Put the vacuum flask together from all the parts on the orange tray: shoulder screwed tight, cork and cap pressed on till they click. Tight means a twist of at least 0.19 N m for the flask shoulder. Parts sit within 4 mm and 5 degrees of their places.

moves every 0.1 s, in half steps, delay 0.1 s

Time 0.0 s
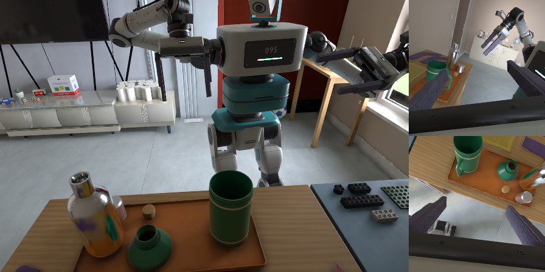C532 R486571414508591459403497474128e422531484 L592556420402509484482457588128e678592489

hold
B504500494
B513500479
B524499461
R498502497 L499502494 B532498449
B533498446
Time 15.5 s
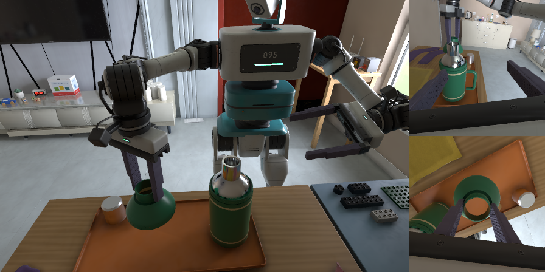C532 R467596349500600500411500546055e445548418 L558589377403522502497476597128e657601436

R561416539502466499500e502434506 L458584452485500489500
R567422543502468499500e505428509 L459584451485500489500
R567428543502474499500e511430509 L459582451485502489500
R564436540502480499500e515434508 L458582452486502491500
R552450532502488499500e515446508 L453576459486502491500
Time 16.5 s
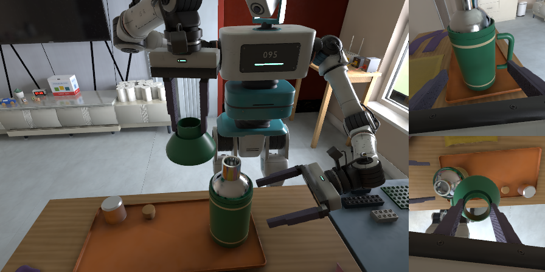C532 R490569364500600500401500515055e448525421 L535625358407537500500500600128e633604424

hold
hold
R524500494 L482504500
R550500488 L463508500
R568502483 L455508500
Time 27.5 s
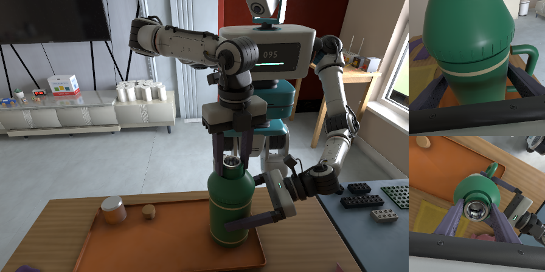C532 R515594358500600500599500513055e462525412 L511629358407537500500500600113e615603421

R498502501501612502500e507484502
R498502501501610502500
R498502501500610503500
R498502501500612503500e511482504
R498502501501612502500
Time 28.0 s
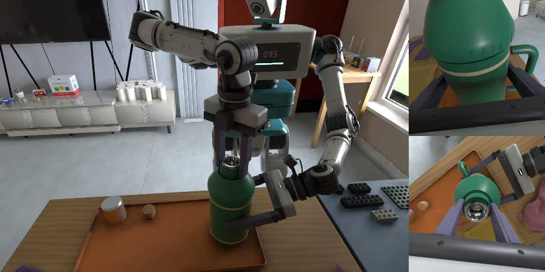C532 R515594358500600500561500421055e464521413 L511629358407537500500500600113e615602421

R498502501501610502500e512480505
R500502500501610502500
R500502500501612502500
R500502500501604502510e513482502
R500502500501564502500
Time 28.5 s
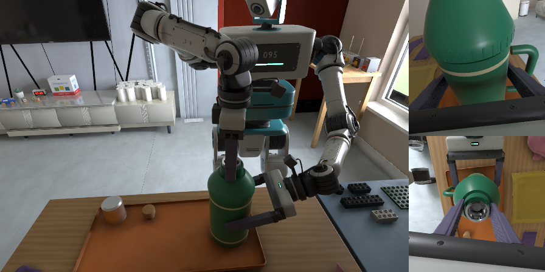C532 R515595358500600500464500407055e466516414 L511629358407537500499500600113e615603421

R500502500501522502500
R500500500
R500498500500492500500
R500498500500450500500
R500500500502406499500
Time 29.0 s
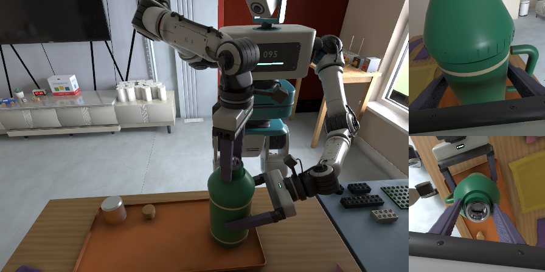C532 R515595358499600500470500405065e466517414 L511629358407537499499500600113e615602421

R499502498502386499500e490518495
R499502498500384500500
R500500500500384500500
R500500500502382499500e493518495
R499500498502382499500
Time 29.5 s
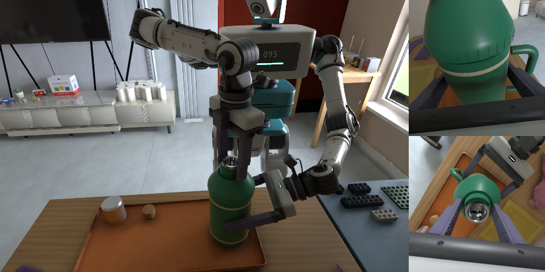C532 R515595358500600500570500428065e463522413 L511629358407537500499500600113e615602421

R500500500500382500500e496514495
R500500500500382500500
R500500500500382500500e496516495
R499502498500382500500
R500502500500382500500e497510497
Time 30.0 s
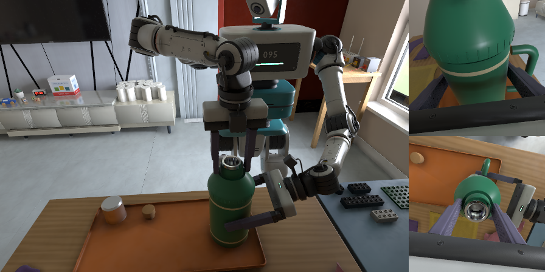C532 R515595358500600500595500530065e462527411 L511629358407537500499500600113e615603421

R500500500500384500500
R500500500500384500500
R500502500500382500500e499512496
R500500500500382500500
R500500500500382500500
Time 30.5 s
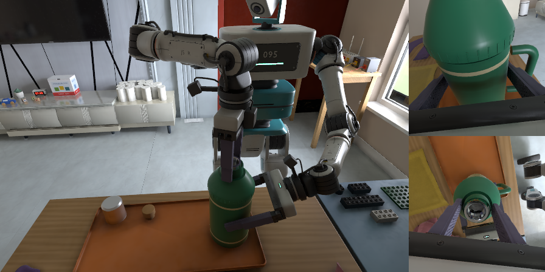C532 R515595358500600500516500599065e461530411 L511629358407537499499500600113e615602421

R500500500500382500500e500508497
R502500499500382500500
R502500499500382500500
R499502498502384499500e500508497
R499500498502384499500
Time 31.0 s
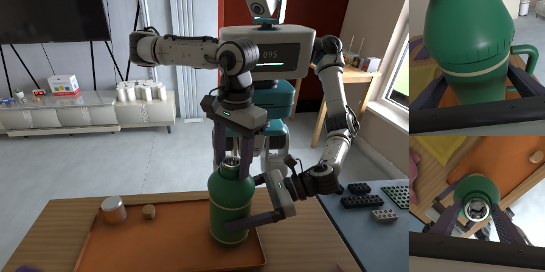C532 R515595358500600501419500559065e461533410 L511629358407537500499500600113e615603421

R500500500500382500500
R500502500500390500485e499508498
R500500500500430500500
hold
hold
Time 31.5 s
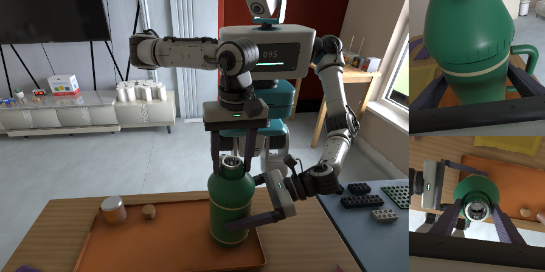C532 R515595358500600500401500488056e461534409 L511629358407537499499500600113e615602421

hold
R499500498500500500500
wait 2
R500502500500550500500
R500502500500598500500e500492503
R499502498500616500500
R499502498500618500500
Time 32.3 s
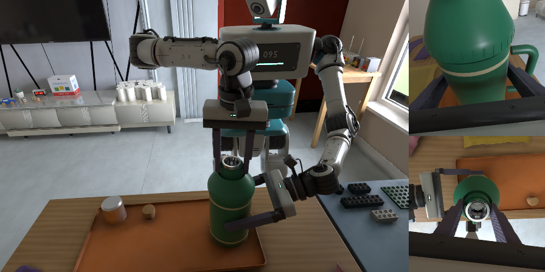C532 R515595358500600501406500534056e461533410 L511629358407537500500500600113e615603421

R497502500498618501500e500488503
R497502500498618501500
R500502500498618501500
R499502498501618502500e505484503
R499502498501616502500
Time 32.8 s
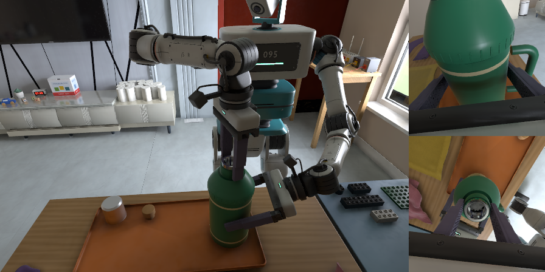C532 R515595358500600500488500599056e461530410 L511629358407537500500500600113e615602421

R498502501498616501500
R498502501500618503500e503488503
R499502498501618502500
R500502500501618502500e505486503
R498502501498618501500
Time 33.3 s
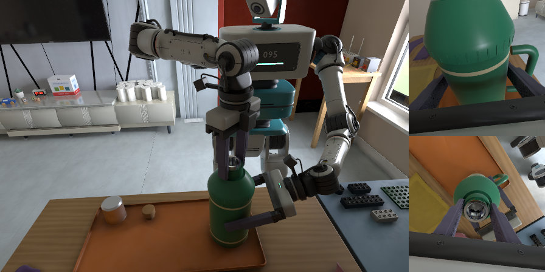C532 R515595358500600501583500556056e462527411 L511629358407537500500500600113e615602421

R498502501498618501500e504484505
R498502501501616502500
R500502500501616502500e508482503
R498502501500618503500
R498502501500618503500
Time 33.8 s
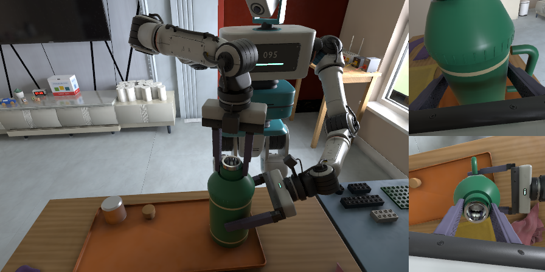C532 R515595358500600500587500451056e463523412 L511629358407537500500500600113e615602421

R498502501501618502500e511482504
R498502501501618502500
R500502500501618502500
R500502500501618502500e513482502
R500502500501610502500
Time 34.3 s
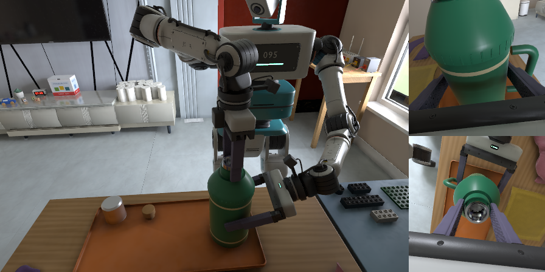C532 R515595358500600500496500400056e465518414 L511629358407537500500500600113e615602421

R500502500500570500500
R499500498500528500500
R500500497
hold
R500500497500504500529 L500502497499496498515
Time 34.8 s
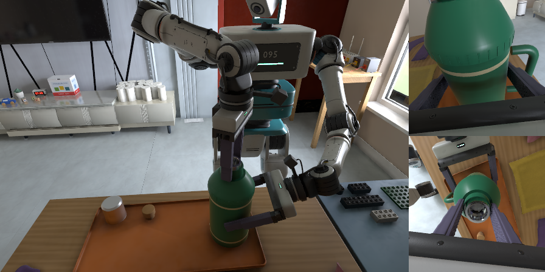C532 R515595358499600501457500410056e466517414 L511629358407537501501500600113e615602420

hold
hold
hold
L499500498500496500500
hold
